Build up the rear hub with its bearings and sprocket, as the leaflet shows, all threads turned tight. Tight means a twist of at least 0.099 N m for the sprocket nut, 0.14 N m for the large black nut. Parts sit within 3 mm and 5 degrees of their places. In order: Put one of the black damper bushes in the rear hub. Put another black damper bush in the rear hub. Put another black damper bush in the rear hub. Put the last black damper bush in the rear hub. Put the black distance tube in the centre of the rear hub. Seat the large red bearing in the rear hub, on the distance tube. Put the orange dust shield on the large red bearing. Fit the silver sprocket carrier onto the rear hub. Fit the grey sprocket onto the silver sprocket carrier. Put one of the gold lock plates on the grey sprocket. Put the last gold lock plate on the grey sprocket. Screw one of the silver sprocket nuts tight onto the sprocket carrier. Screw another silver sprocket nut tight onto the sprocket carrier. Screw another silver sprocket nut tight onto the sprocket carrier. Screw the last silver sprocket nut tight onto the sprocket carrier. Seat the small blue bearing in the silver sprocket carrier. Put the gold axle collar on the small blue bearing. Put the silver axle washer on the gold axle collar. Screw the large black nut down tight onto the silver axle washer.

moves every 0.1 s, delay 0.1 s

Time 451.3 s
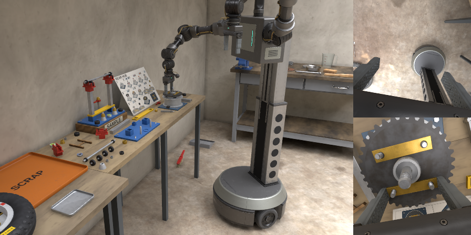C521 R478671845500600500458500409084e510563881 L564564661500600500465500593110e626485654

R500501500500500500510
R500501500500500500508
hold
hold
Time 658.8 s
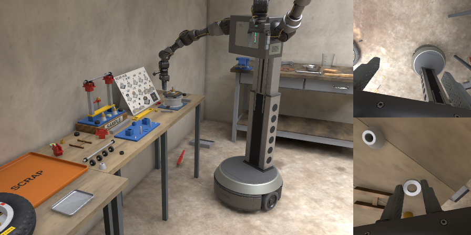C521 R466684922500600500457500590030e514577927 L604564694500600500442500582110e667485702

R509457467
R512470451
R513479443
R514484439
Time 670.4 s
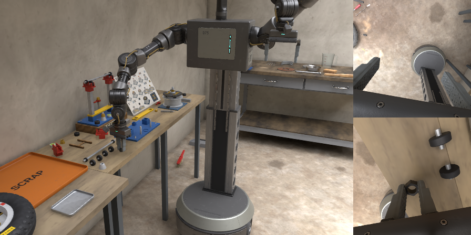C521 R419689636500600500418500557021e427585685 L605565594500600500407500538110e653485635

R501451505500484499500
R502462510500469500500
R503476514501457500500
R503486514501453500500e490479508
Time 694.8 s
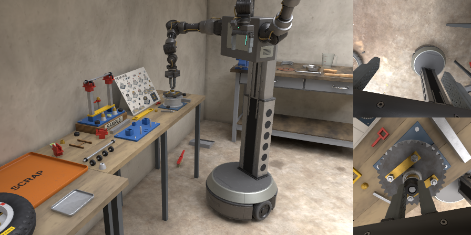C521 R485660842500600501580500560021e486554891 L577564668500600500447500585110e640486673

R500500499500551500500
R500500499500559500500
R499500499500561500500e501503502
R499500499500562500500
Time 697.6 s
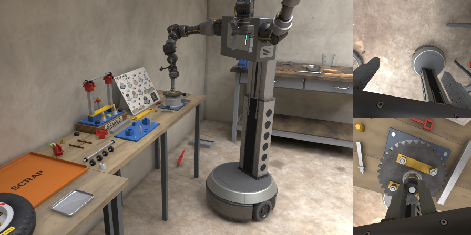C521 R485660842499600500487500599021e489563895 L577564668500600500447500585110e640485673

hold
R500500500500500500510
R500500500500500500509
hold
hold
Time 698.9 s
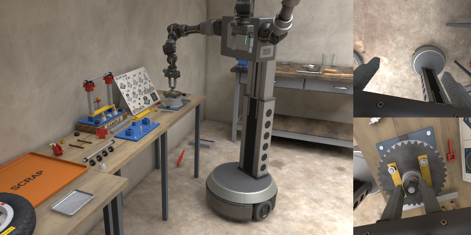C521 R485660842500600499407500536030e489561895 L577565668500600500447500585110e640485673

R501500500500439500500
R500500500500440500500e498496497
R500500500500440500500
R500499500500440500500
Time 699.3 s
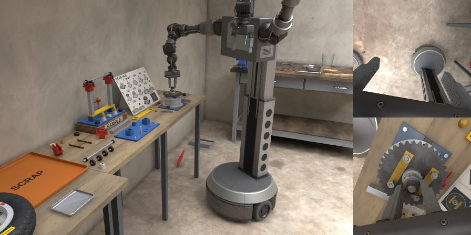C521 R485660842501600500409500458030e489561894 L577564668500600500447500585110e640485673

R501500500500439500500
R500500500499440500500e499496498
R500500500499440500500
R500500500500440500500
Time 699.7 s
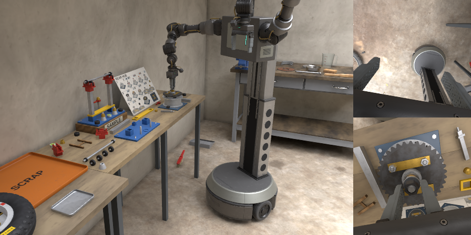C521 R485660842501600500468500405030e488560894 L577564668500600500447500585110e640485673

R500500500500440500500
R500500500500439500500e498495498
R500500500499439500500
R500499500499440500500
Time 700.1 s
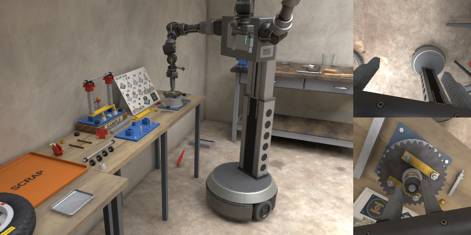C521 R485660842500600501546500411030e488558893 L577565668500600500447500585110e640485673

R500499501500440500500e499496499
R500500500500440501500
R500500500500439500500
R500500500500440500500e499496499
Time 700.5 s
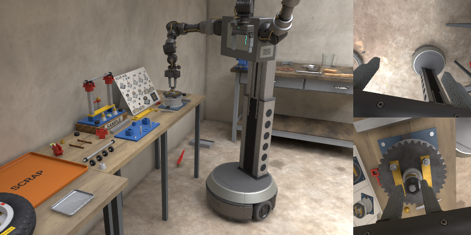C521 R485660842500600501596501472030e487557892 L577564668500600500447500585110e640485673

R500500500500440500500
R500500500500439500500
R500500500500451500500e499496499
R500500500500473500500
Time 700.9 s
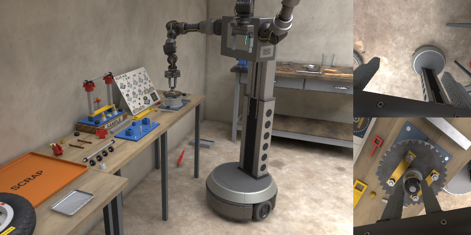C521 R485660842499600501587500549030e487556891 L577565668500600500447500585110e640485673

hold
hold
R500500500500501500470
hold
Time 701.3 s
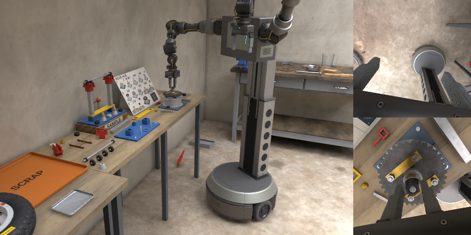C521 R485660842499600500579500561030e486555891 L577565668500600500447500585110e640485673

hold
hold
R499499500499512500500
R499499500500533500500
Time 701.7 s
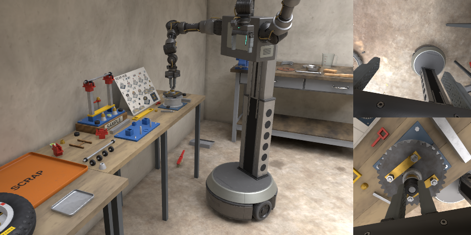C521 R485660842500600501580500560021e486555891 L577564668500600500447500585110e640485673

R499499500500551500500
R499499500500560500500e501503501
R499499499500562500500
R499499499500561500500
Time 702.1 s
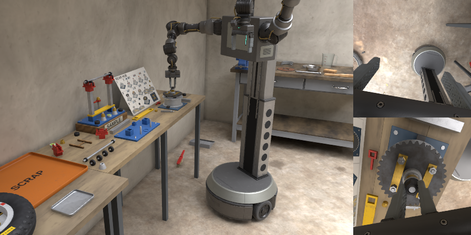C521 R485660842500600501600500500021e487556892 L577564668500600500447500585110e640485673

R499499499500561500500e501503502
R499499499500561500500
R499499500500562500500
R499499500500561500500e501501501
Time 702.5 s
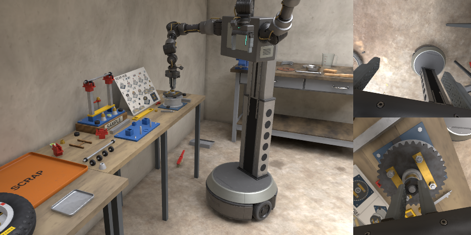C521 R485660842500600500569500428021e487558892 L577564668500600500447500585110e640486673

R499499500501562500500
R499499500501561500500
R499499499500561500500
R499499499500562500500
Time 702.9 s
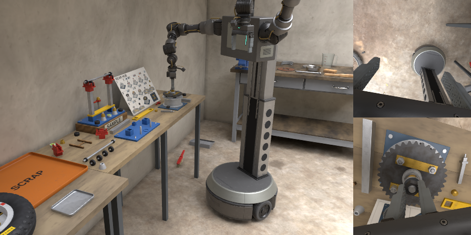C521 R485661842501600500496500400021e488559893 L577564668500600500447500585110e640485673

R499499500501562500500e500501500
R499499500501562500500
R499499500501561500500
R499500500500562500500
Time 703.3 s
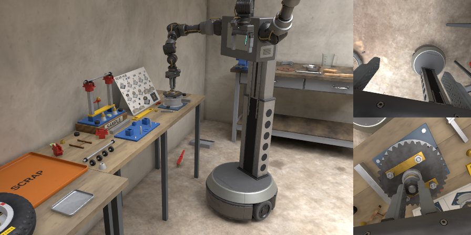C521 R485661842500600500425500434021e488560894 L577565668500600500447500585110e640485673

R499500500500562500500e500500499
R499500500500561500500
R499500500500560500500
R499500500500560500500
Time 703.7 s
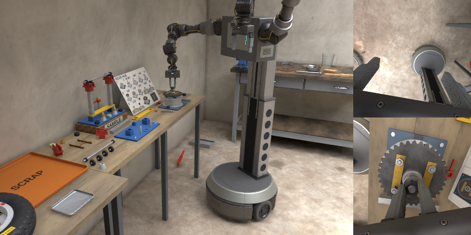C521 R485661842500600499400500509021e489561894 L577564668500600500447500585110e640485673

R499500500500560500500
R499500500500561499500
R499500500500561499500e500501499
R499500500500561500500
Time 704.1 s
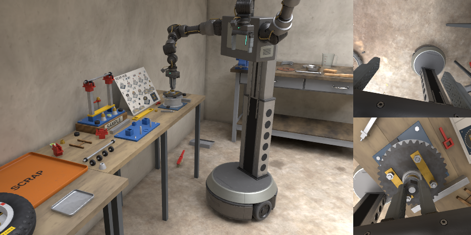C521 R485661842500600500438500578021e489563895 L577564668500600500447500585110e640485673

R499499500500548500500
R499499500500527500500
hold
hold
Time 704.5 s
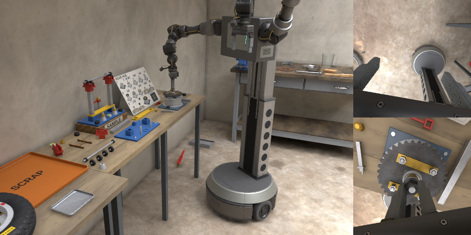C521 R485661842500600500487500599021e490563895 L577565668500600500447500585110e640485673

hold
R499499499500500500510
R499499499500500500509
hold
R500500500
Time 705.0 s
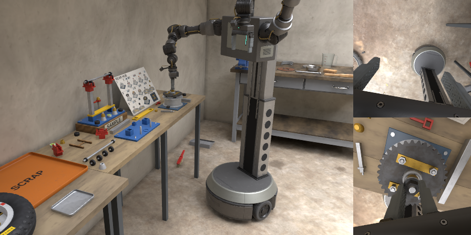C521 R485661842500600500488500599030e489563895 L577564668500600500447500585110e640485673

R501500500500488500500
R501500501500468500500
R501500501500451500500
R500500500500444500500e498495498
